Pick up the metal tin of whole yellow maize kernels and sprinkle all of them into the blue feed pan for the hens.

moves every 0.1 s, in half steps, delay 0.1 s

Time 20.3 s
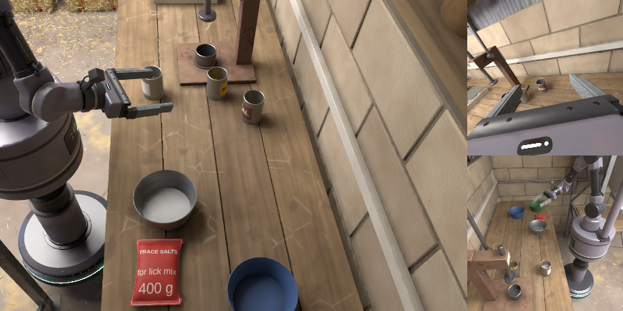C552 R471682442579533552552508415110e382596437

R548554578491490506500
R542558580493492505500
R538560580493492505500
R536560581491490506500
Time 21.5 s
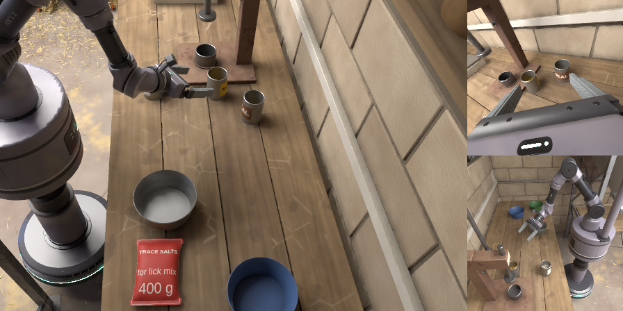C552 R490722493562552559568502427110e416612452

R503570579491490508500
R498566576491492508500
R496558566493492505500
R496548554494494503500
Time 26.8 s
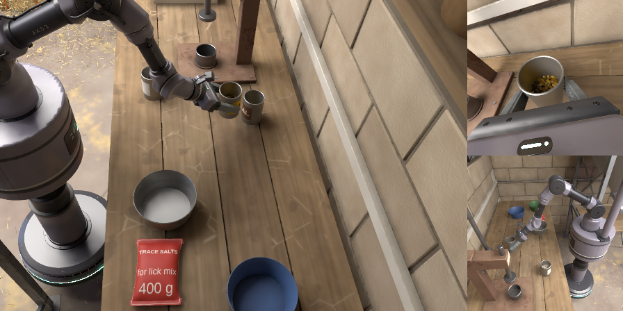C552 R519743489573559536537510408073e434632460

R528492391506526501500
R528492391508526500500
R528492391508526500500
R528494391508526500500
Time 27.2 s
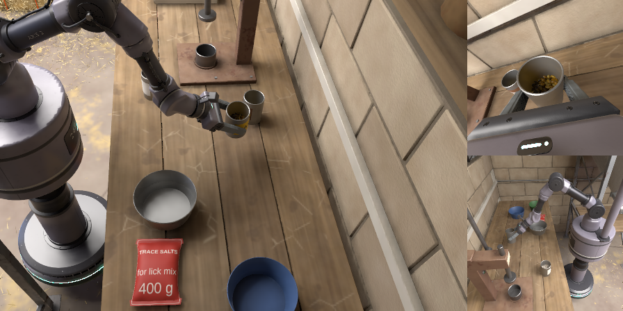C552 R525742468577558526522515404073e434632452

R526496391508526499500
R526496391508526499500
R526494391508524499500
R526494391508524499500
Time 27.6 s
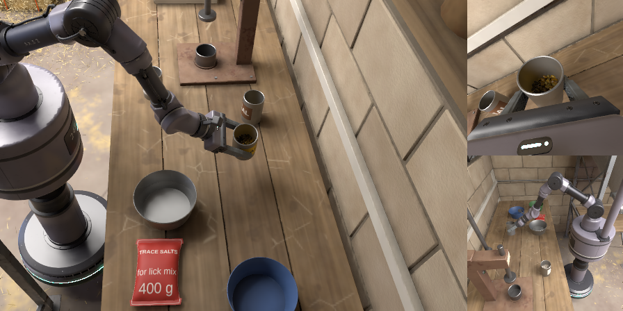C552 R531741445581556515503522402073e434635442

R526496391508524499500
R526498393510526498500
R526498391509526496500
R526496391507524497500
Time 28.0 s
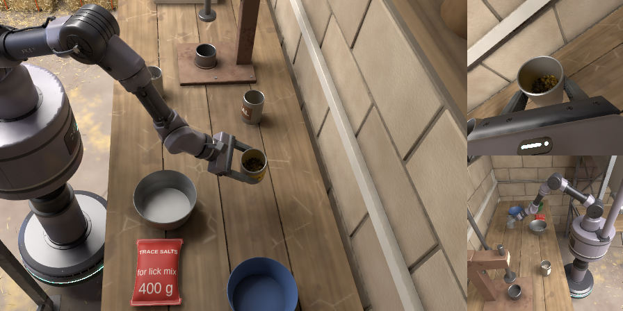C552 R537740421583555505486529405073e434639433

R526498391507524497500
R526498391509526496500
R525498395509526496500
R522498402507524497500
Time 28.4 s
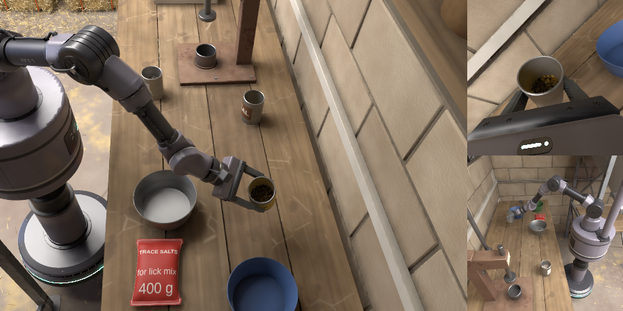C552 R543740398584553493471536411073e434646424

R519496417506520497500
R516496434504516497500
R511498453504512497500
R509500470502508498500
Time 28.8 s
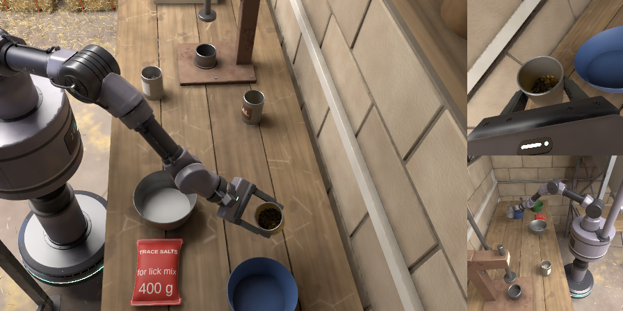C552 R547740378584552483458541419073e434655418

R505498485
hold
hold
hold
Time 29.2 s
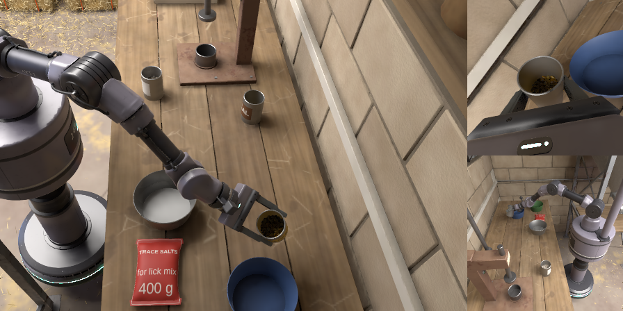C552 R548740375584552481456542420073e434656417

hold
hold
R501498496506504497500
R502498489511506494500
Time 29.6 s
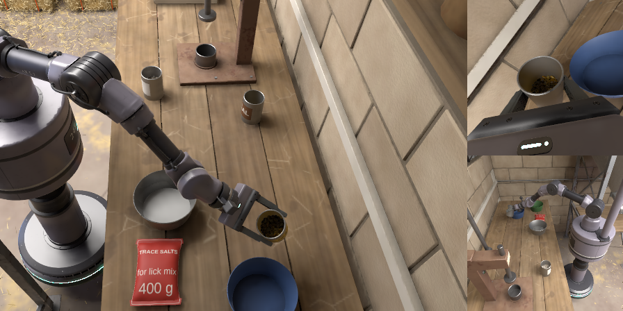C552 R548740375584551481456542421073e434656417

R504498481517510491500
R505498475522514488500
R507498474526516485500
R507500474530516484500
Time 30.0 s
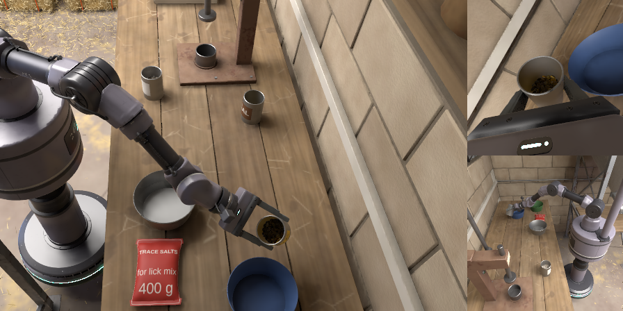C552 R549740371586548481453556432073e434660415

R507500474530516484500
R506500477530516484500
R504500481530516484500
R503500483529516482500
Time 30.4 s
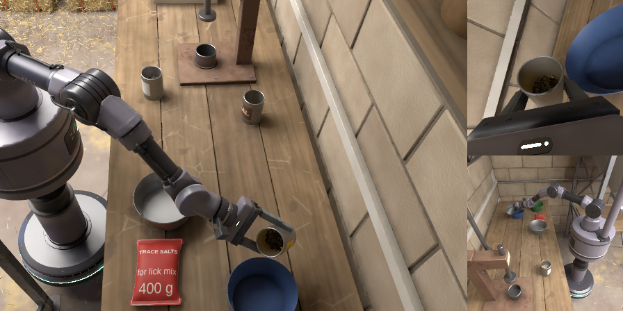C552 R551740366589542481454575453073e434666412

R503502483531516482500
R503502485532514484500
R502500489530512484500
R500498492528510485500
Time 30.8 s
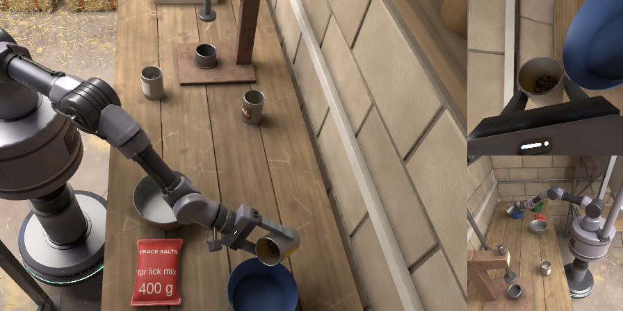C552 R551740363591536480460589478073e433671411

R501498494526510487500
R501498494526510487500
R499498494524508487500
R499498494522508488500
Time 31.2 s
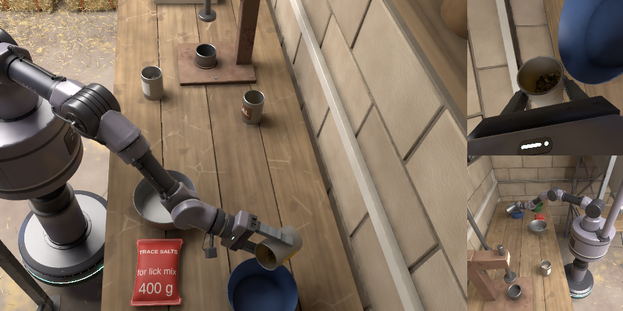C552 R552740361593531479468595497073e433673410

R499498492520508488500
R499498492520506490500
R497498493520506490500
R497496493520506488500
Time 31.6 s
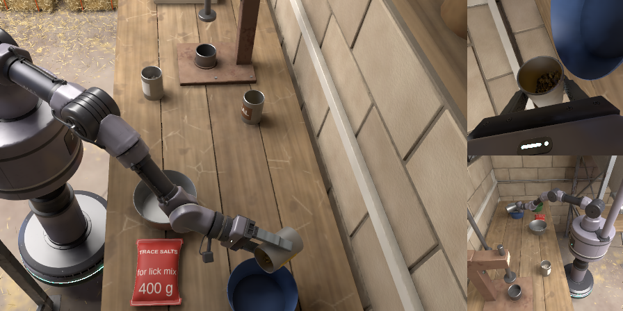C552 R551740359594526479477596516073e433675409

R497498493520506488500
R497500493520504490500
R497500493522504490500
R497498493522504490500
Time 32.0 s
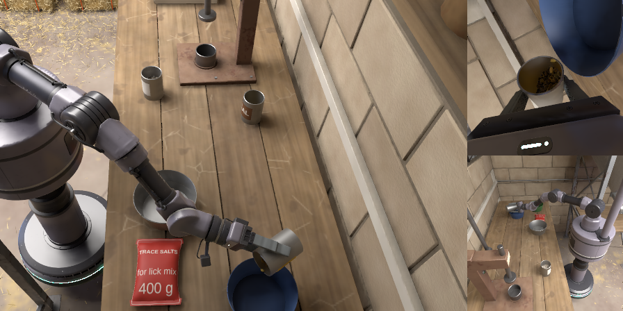C552 R550740358595522479485594532073e432678408

R497496493520504488500
R497498493520506488500
R494500491520506490500
R494500491520504490500
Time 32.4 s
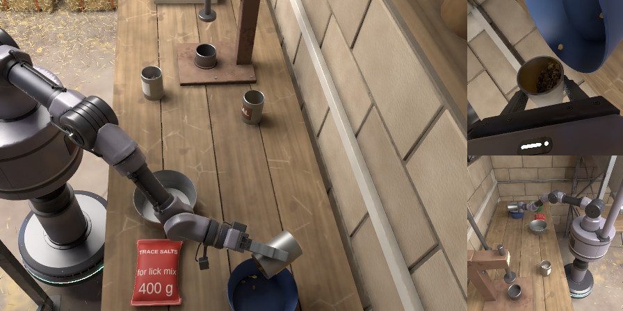C552 R550739356596518478494589546073e431680407

R494498491520502488500
R496496491522502488500
R494496491522504490500
R495496493520504490500
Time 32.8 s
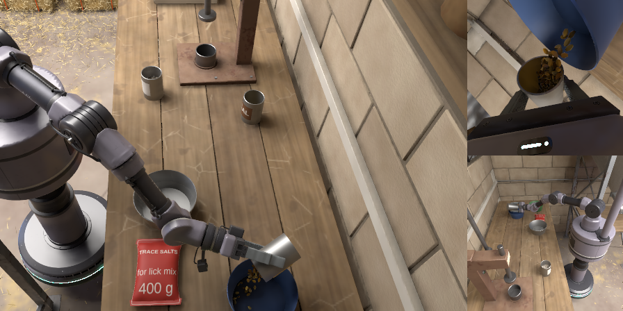C552 R549739354597514479502580560073e430683406

R494496491520502490500
R494498491520502490500
R494496491520502488500
R494498491520502488500
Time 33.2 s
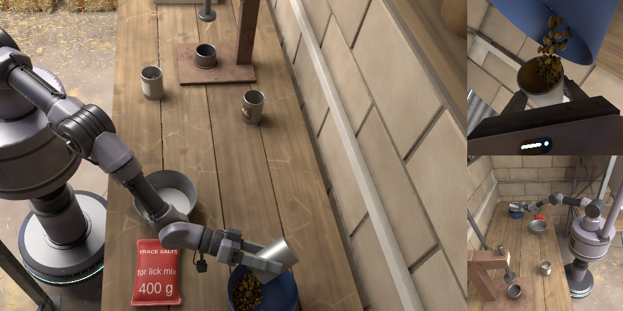C552 R548738352597509478510568573072e429685405

R494500491519502490500
R495498493517502493500
R495498497511500494500
R498500498507500497500
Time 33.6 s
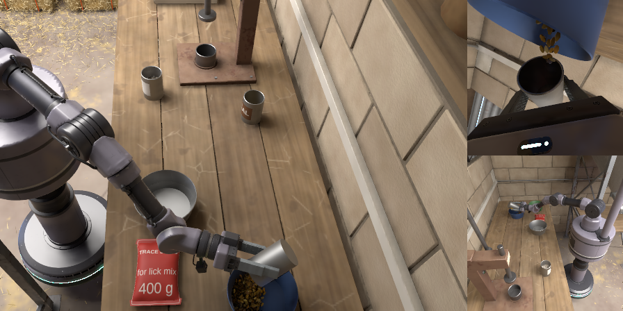C552 R546738350597506478515557581072e429687404

R500500498
hold
hold
hold
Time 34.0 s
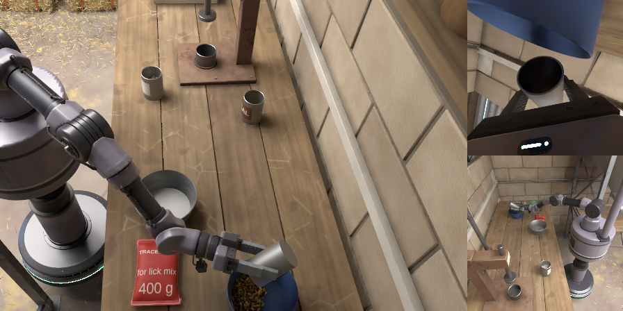C552 R546738350597505478516554583072e428687404

hold
hold
hold
hold
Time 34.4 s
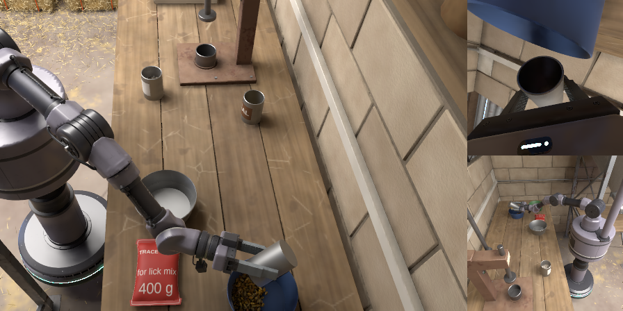C552 R546738350597505478516554583072e428687404

R500500500484498503500
R500500500467498506500
R500500500447498512500
R500500500434498515500
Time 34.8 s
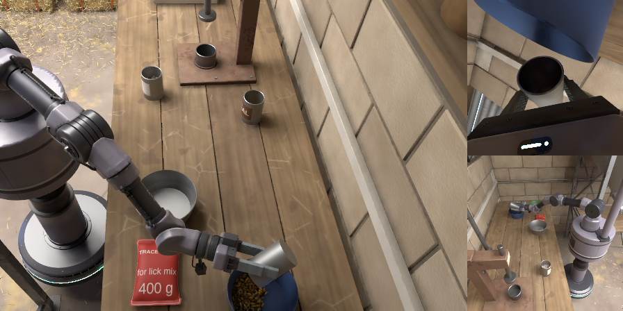C552 R546738350597505478513564575072e428688404

R500500500432496515500
R500500502439496514500
R498500511454490515500
R496502523466484515500
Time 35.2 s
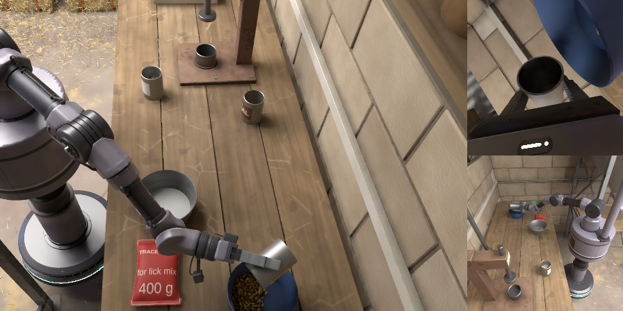C552 R546738351598506479501595532072e428687404

R493504540472480513500
R490504557472480513500
R488504574472478513500
R484504587474478511500
